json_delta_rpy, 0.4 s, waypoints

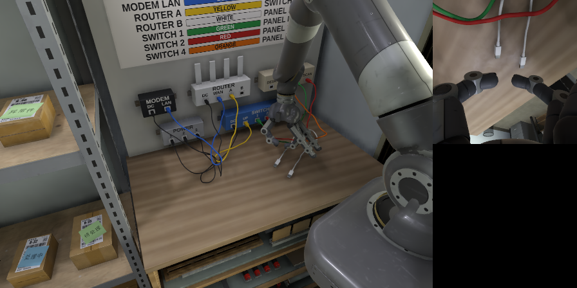R 541 -198 103, -13 10 -99, -92 -37 8, 21, tips 0 -23 158, 30 125 157, 0 21 160, -30 125 157. Base. Camera 2 438 711, 68 -44 -59, -56 -82 -4

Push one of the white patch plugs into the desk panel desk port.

{"arm": {"position": {"x": -55.4, "y": -8.8, "z": -72.0}, "rotation": {"roll": 0.0, "pitch": -0.6, "yaw": 3.8}, "thumb": {"thumb_x": 0.0, "thumb_y": 0.0, "thumb_z": 0.1}, "middle": {"middle_x": 0.0, "middle_y": 0.9, "middle_z": -0.4}}}
